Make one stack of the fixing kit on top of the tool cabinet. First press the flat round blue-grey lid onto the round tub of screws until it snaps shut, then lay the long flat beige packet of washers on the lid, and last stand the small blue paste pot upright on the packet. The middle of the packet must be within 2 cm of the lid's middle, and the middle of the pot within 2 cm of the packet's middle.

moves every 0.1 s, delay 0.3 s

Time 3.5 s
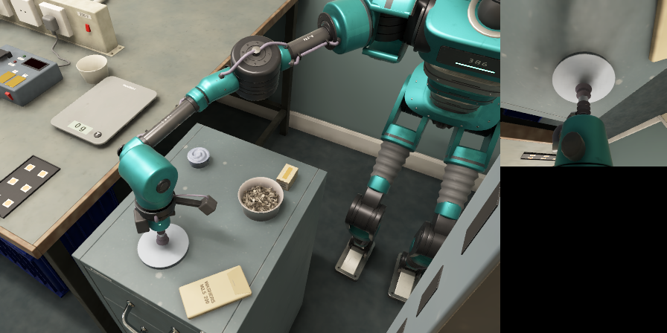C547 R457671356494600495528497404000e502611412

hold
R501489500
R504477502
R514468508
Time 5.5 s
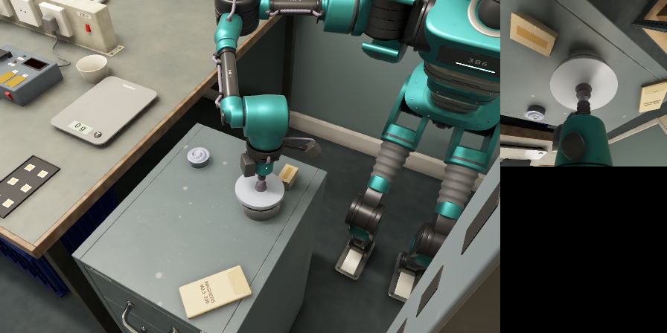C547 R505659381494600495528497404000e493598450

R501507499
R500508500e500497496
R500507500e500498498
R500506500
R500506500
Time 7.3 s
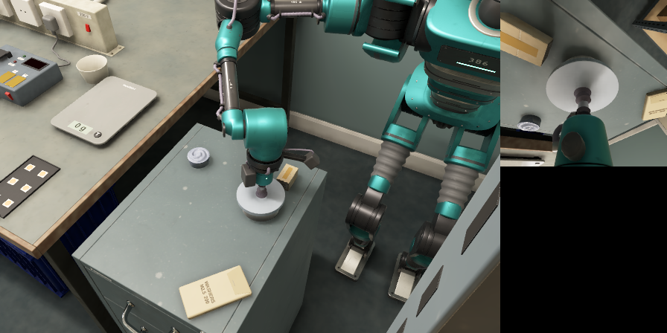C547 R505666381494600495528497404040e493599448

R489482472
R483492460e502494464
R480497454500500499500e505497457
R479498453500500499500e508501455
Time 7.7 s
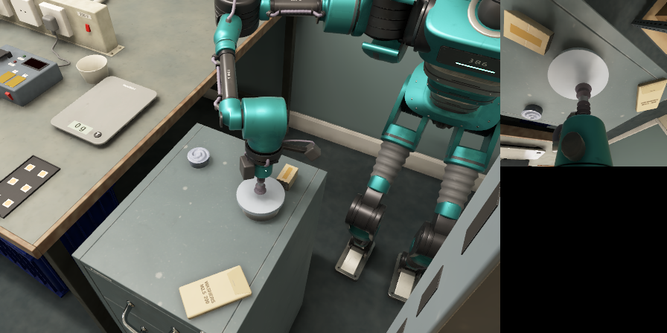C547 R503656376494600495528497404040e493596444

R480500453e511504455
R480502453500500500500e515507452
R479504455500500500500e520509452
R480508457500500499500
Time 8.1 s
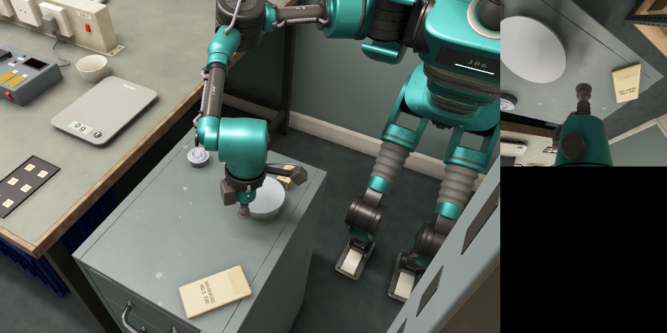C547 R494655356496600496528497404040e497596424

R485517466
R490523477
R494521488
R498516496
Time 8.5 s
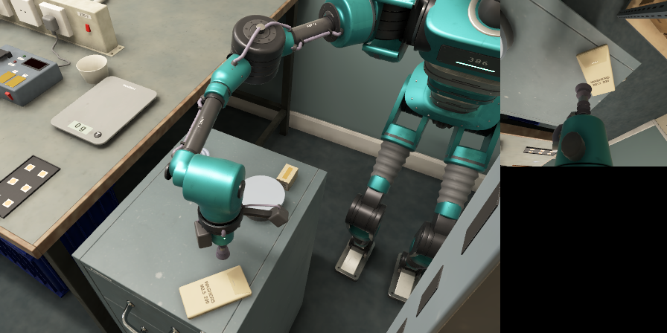C547 R485658337498600497527498404040e507602403

R499509500
R500503500500500500500
hold
hold
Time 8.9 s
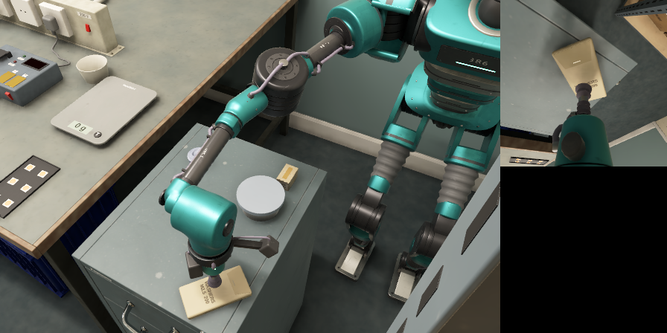C547 R483665332497600497528497404040e512608397

R500508500
R499514499500500500460
R500514499
R500510500
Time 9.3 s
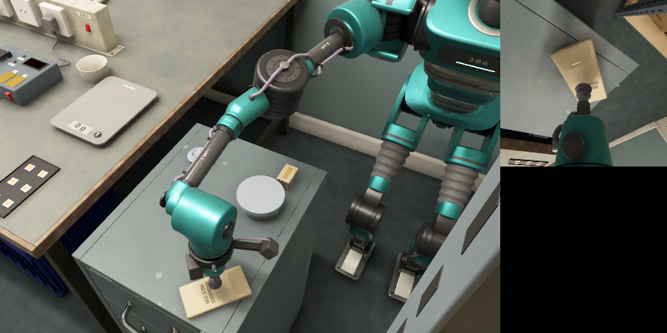C547 R483666332497600497527497404040e513609397

R500505500
hold
hold
hold
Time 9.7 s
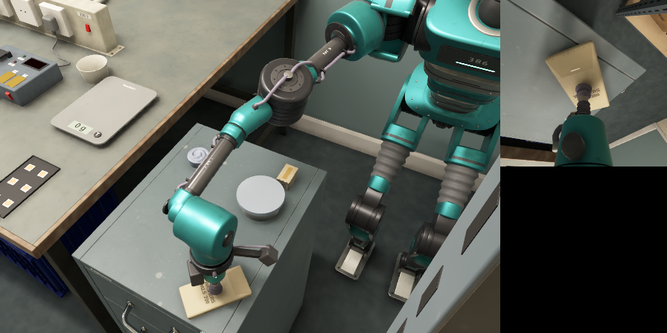C547 R483671332498600497528498404000e515612395

hold
R500489501
R501477504
R506467514
R512464526
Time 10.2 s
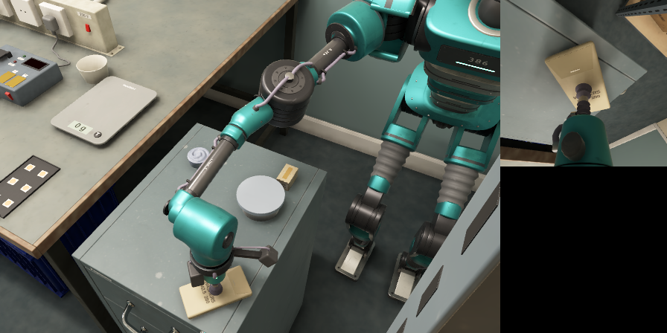C547 R483670332497600497528498404000e514610396

R516472538
R519484546
R521493549
R522498549
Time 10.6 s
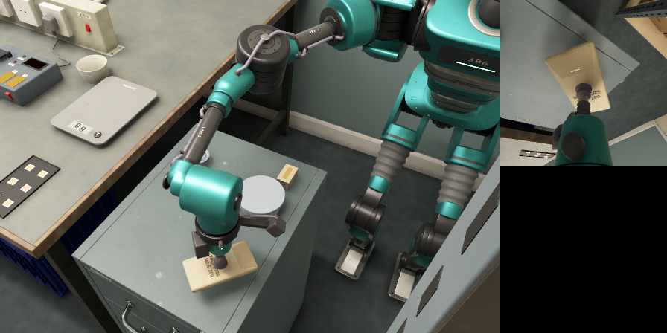C547 R488656343497600496528497404000e501599413

R522500550e489495548
R521501549e493496545
R518503543e496499539
R515506534
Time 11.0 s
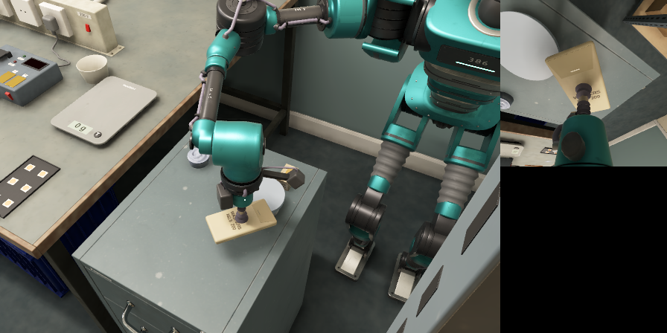C547 R497654364497600496528497404000e494596435

R510509523
R505509513
R502506505
hold
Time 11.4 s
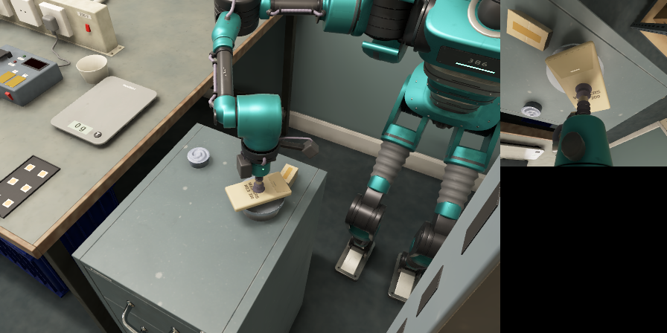C547 R504657380497600496528497404000e493596449

hold
R501504500
R501507501
R501506501
R500504500
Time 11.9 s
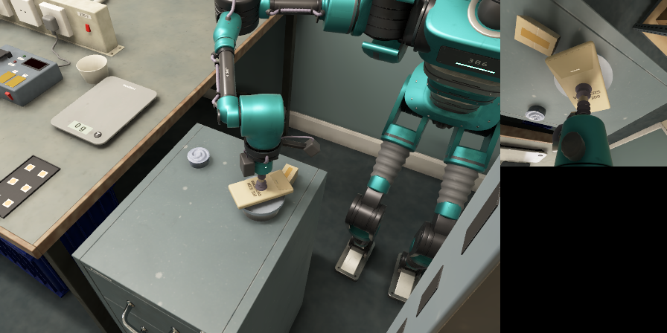C547 R505658381498600497528497404000e493597449

hold
R500501500500500500530
hold
hold
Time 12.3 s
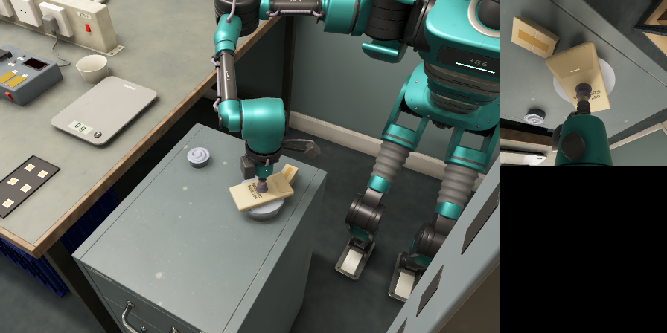C547 R505661381498600497528498404000e493598449

hold
hold
hold
R498491502
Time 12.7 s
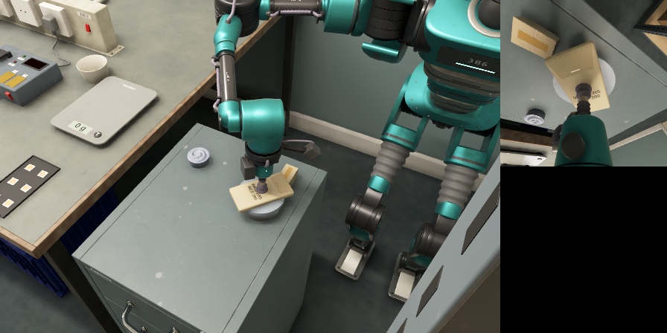C547 R505661381498600497528498404040e493598449

R494483507
R483483516
R472488525501500500500
R466494531501500499500
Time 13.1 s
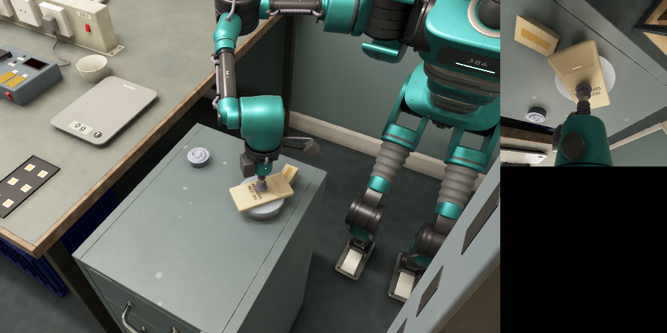C547 R504657382498600497527498404040e493597452

R464498532501500499500
R464500532
R464501532501500500500
R465503532502500499500
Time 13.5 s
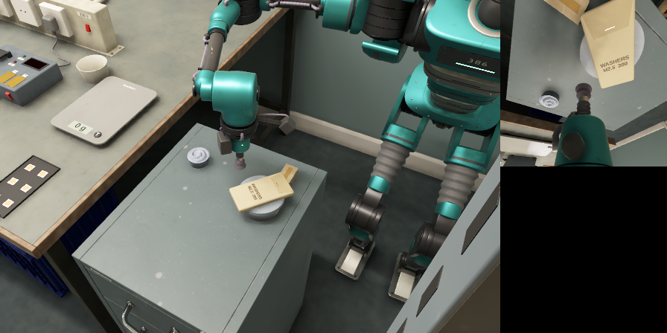C547 R490654395499600497528498404040e496599465

R467507530
R474513523
R482518516501500500500
R491517509
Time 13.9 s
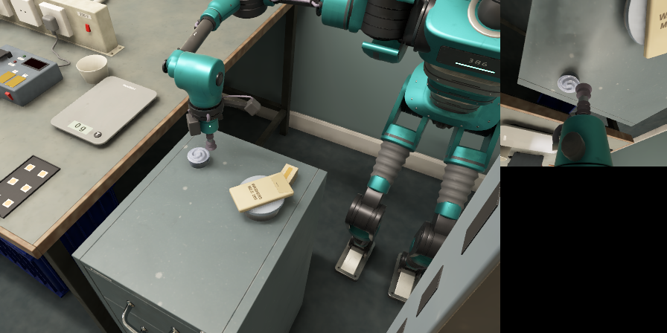C547 R473656410500600499527499404040e499600474

R496513503
R499507501
hold
hold
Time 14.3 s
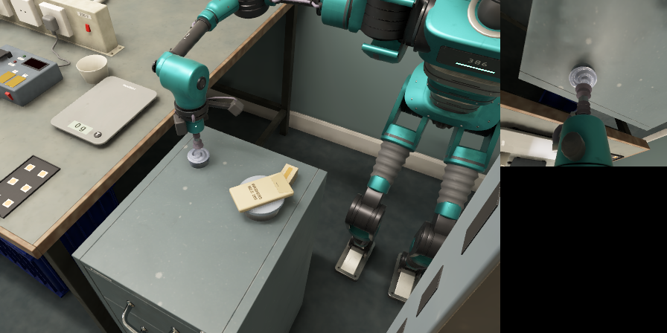C547 R469662414500600500528500404040e499601475

hold
R500507499
R500514499500500500460
R500514499
R501510500
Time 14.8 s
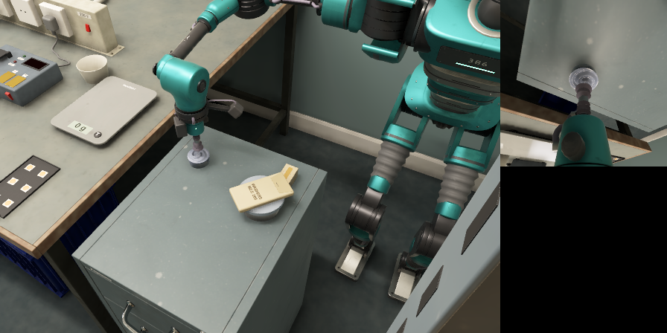C547 R469665414500600500528500404040e499601475

R500505500
R500502500
hold
hold
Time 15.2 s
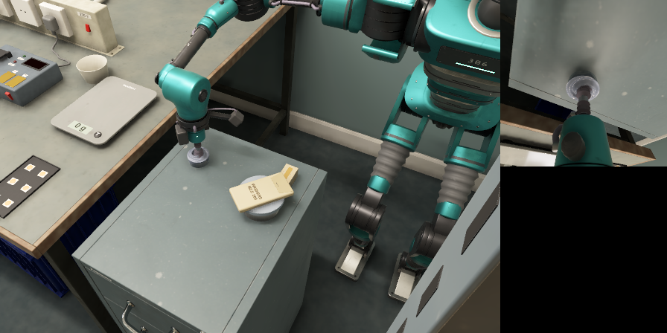C547 R469669413500600500528500404000e498602474

hold
hold
R501489500
R502476498
R508466492
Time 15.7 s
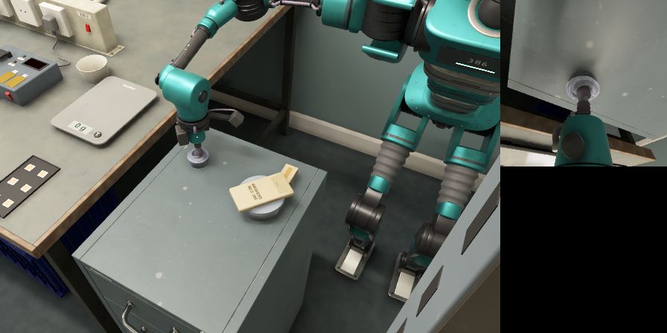C547 R470669413500600500528500404000e498602474

R515461485
R525467477
R532478470
R535489466
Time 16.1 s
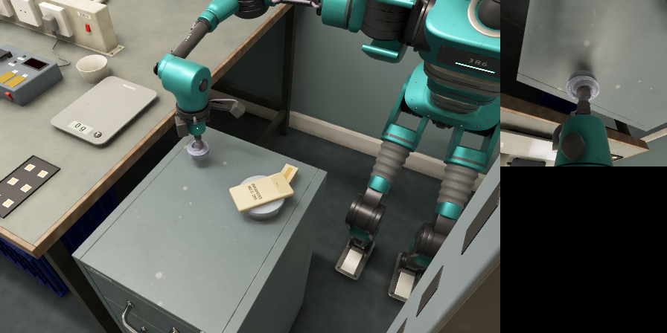C547 R473655410500600500528500404000e499601475

R537496465
R538500465
R537501466
R532503470
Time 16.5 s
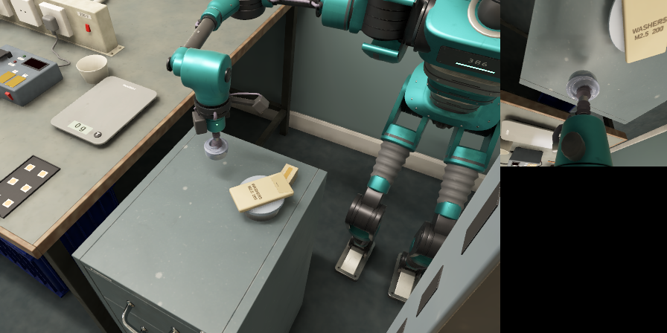C547 R486649398500600500528500404000e496599465

R526506476
R517509485
R509509492e499485488
R503505497
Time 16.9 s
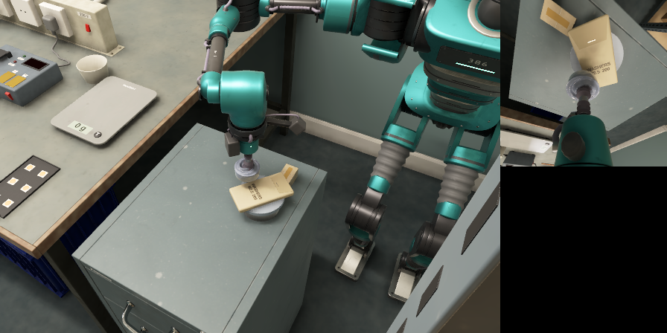C547 R501650384500600500528500404000e493599452

R500500499
hold
hold
R500502501
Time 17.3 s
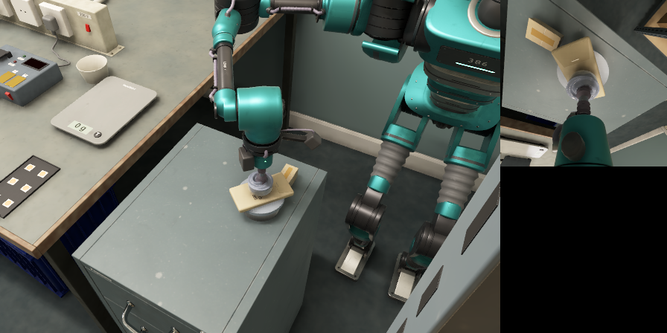C547 R505653380500600500528500404000e493595448

R500504501
R500504501
R500503501
hold
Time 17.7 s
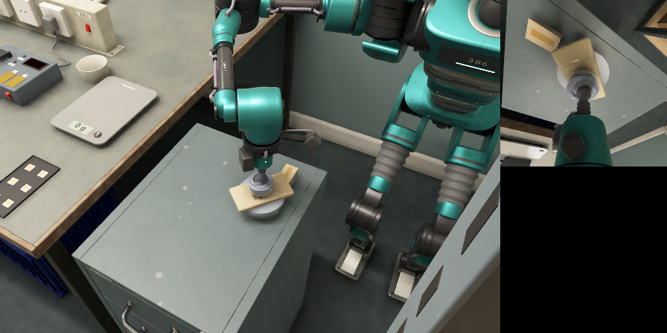C547 R505654381500600500528500404000e493596449

R500501500500500500530
hold
hold
R500499500
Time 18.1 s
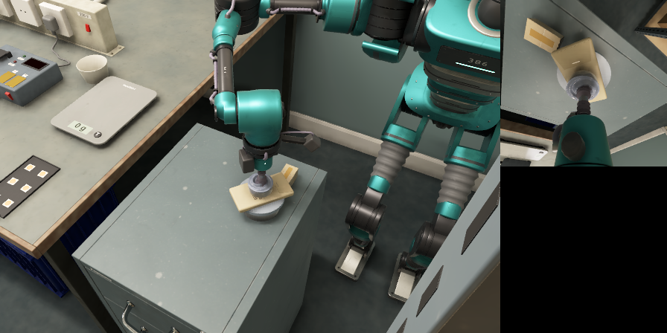C547 R505655381500600500528500404000e493596449

hold
hold
hold
hold
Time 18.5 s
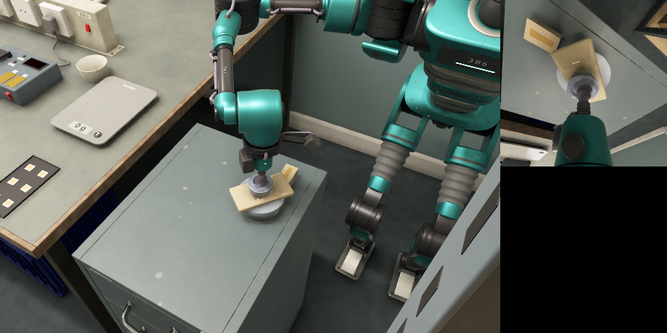C547 R505655381500600500528500404040e493596449

R501488501
R503476503
R510466510
R518462517
R522468522
R522478522
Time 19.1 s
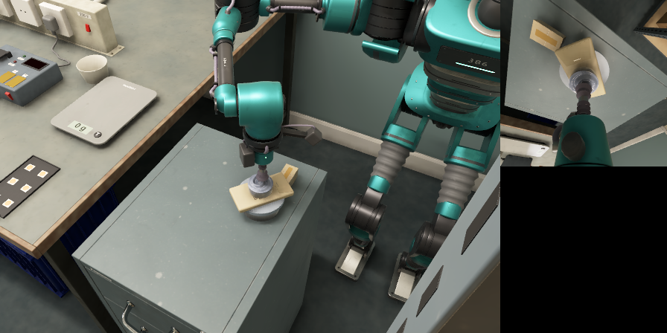C547 R507645383500600500528500404040e494594452

R517486517
R511491511
R506496505
hold
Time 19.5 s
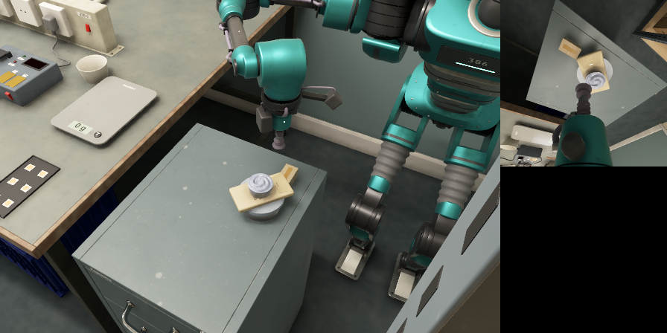C547 R515635391500600500528500404040e494593458

R500500500
hold
hold
hold
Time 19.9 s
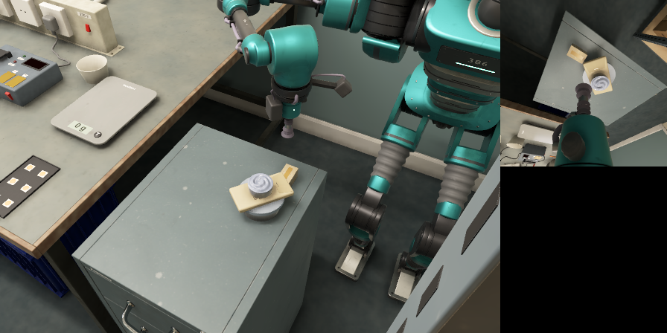C547 R517633393500600500528500404040e495593459

hold
hold
hold
hold
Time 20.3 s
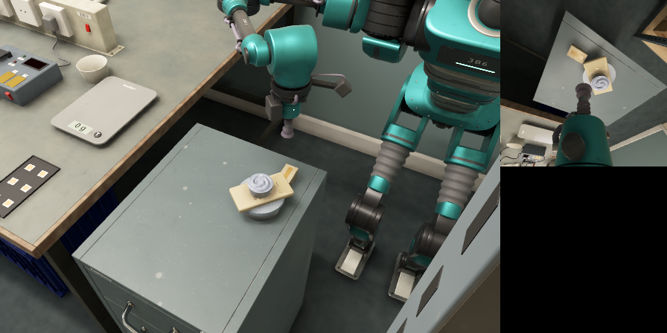C547 R517634393500600500528500404040e495593459

hold
hold
hold
hold
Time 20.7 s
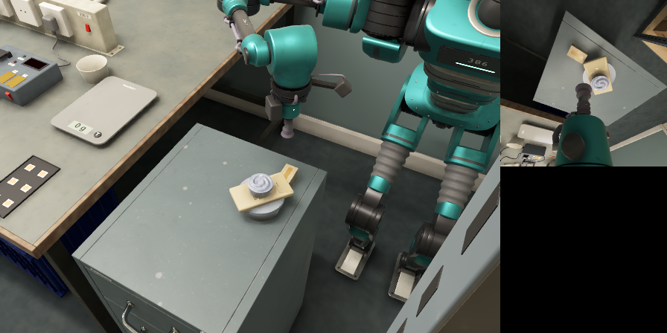C547 R517634393500600500528500404040e495593459

done
